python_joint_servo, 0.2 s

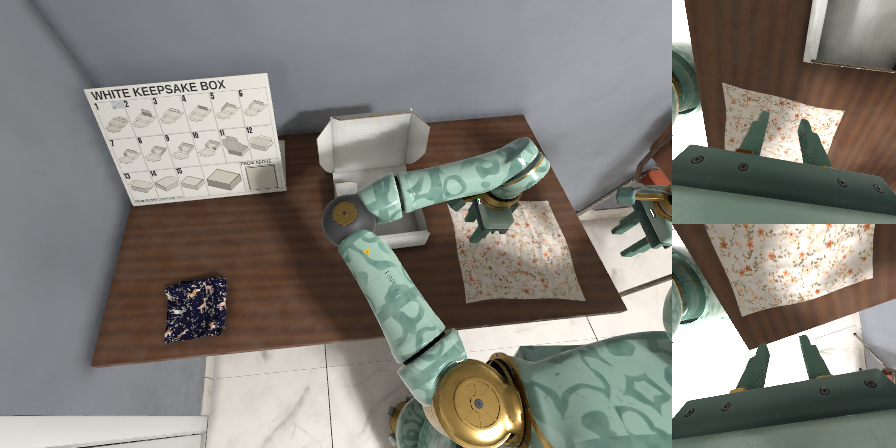R joints 125 48 -87 127 -112 118 -46, 434 -179 129, -1 -1 -100, 100 -6 -1, 42. L joints 115 35 -79 116 -124 127 127, 475 122 120, 0 1 -100, 100 0 0, 40. Torso joints 141. Base. Camera 121 408 764, 50 2 -87, -1 -100 -2
right.servo_j([2.188, 0.838, -1.514, 2.217, -1.950, 2.065, -0.808])
right.gripper.move(0.042)
left.servo_j([2.007, 0.605, -1.372, 2.019, -2.172, 2.214, 2.223])
left.gripper.move(0.040)
torso.move(0.141)
base.move(0.000, 0.000, 0.000)

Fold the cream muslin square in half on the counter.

right.servo_j([2.134, 0.780, -1.539, 2.181, -1.995, 2.009, -0.792])
left.servo_j([1.955, 0.589, -1.388, 2.024, -2.207, 2.174, 2.257])
base.move(0.000, 0.000, -0.001)
